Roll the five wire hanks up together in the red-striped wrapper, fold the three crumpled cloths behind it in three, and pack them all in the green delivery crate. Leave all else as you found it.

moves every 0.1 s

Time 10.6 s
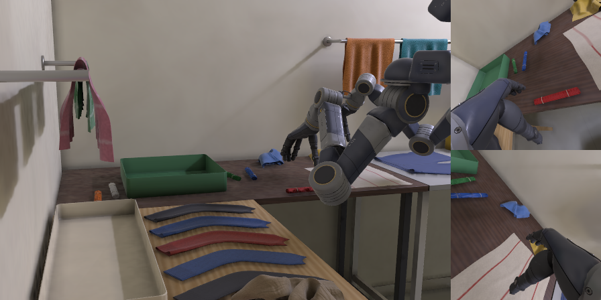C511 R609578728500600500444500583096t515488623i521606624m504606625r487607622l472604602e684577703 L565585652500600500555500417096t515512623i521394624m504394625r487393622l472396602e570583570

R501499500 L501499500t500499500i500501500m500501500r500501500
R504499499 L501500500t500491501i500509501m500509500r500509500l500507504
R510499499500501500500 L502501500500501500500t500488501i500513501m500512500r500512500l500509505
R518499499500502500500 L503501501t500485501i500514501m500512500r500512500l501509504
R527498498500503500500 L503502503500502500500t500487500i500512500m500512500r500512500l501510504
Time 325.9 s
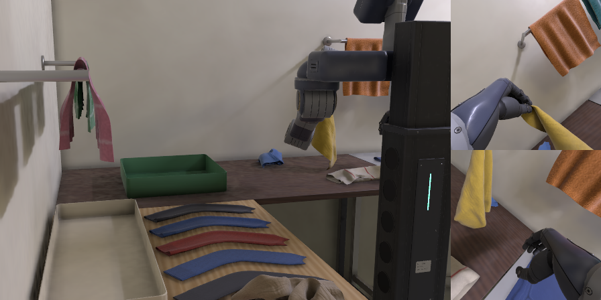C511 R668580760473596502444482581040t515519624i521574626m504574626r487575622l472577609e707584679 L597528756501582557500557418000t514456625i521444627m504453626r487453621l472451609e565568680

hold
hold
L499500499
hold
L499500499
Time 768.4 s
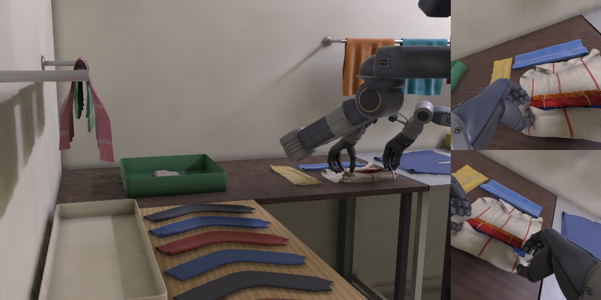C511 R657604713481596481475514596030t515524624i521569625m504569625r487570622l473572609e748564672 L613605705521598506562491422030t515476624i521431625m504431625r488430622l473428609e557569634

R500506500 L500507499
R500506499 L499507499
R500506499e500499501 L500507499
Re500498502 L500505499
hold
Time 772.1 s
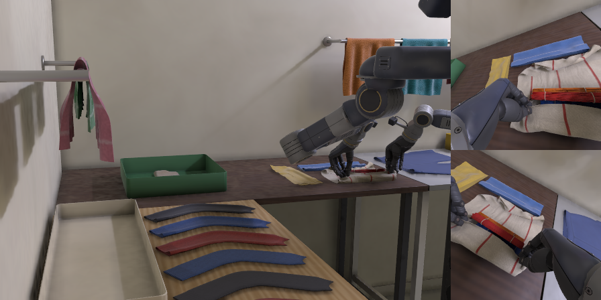C511 R657607713481596481475514596000t516541625i522550626m504548626r487547622l473549609e748565672 L613608705521598506562491422000t514459625i520447626m504453624r487453622l473451609e557570633

R500500500 L499501499
R500500500 L499502498
R500500500
R499500500
hold
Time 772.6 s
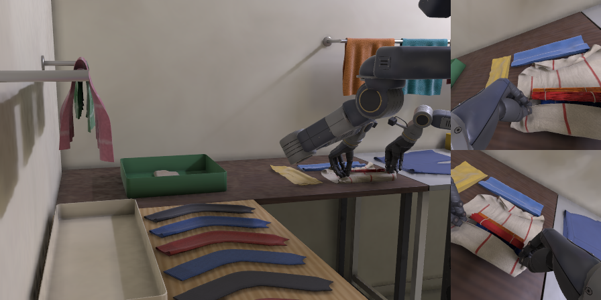C511 R657607713481596481475514596000t516541625i522550626m504548626r487547622l473549609e748565672 L613608704521597506562491422000t514459625i520447626m504453624r487453622l473451609e557570633

R500500501 L499502498
hold
hold
R500497499501500500500 L499498498500503500500
R500495499502500500500 L500495496500505499500
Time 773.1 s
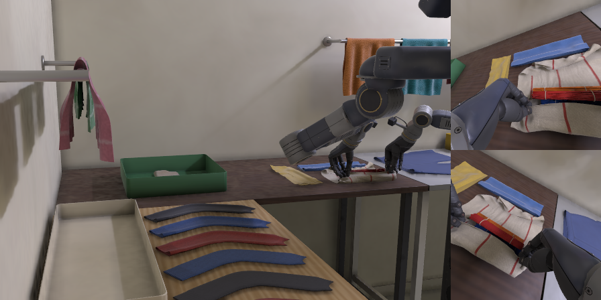C511 R657607714481596481475514596000t516541625i522550626m504548626r487547622l473549609e748565672 L612608704521597506562491422000t514459625i520447626m504453624r487453622l473451609e556570632

R501494499502500500500 L500493496501506499500
R501494498502500500500 L501492495501507500500
R501494498503500501500 L501492495501507500500
R501494499 L501492496501507499500
R501494498502500501500 L500492497501507499500e493493496
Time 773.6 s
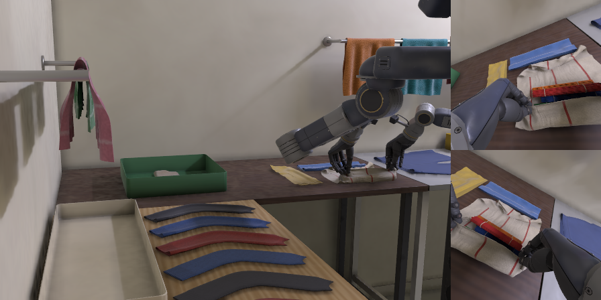C511 R658604714480597486475509596000t516541625i522550626m504548626r487547622l473549609e749565671 L613604702523597504551492414000t514458625i520447626m504453624r487453622l473451609e553569629

R501492498 L500491497501507500500
R501492497501500500500 L500492497501507501500
R501492497502500500500 L500492497501507501500
R501492497 L499492497501507501500
R501492497501500500500 L499492497502506500500
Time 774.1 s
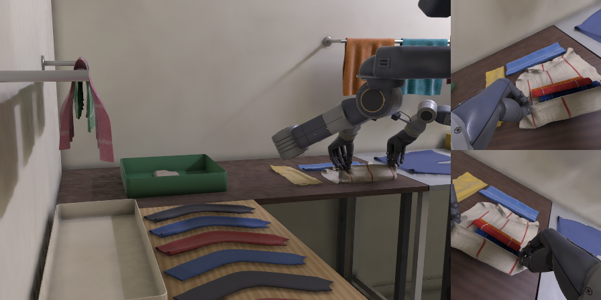C511 R658600713480597488475506597000t516541625i522550626m504548626r487547622l473549609e750564671 L613600701523597503539494408000t514458625i520447626m504453624r487453622l473451609e550566628

R501495498501500500500 L500495498501504500500
hold
L500500500500500500500
hold
L500499499
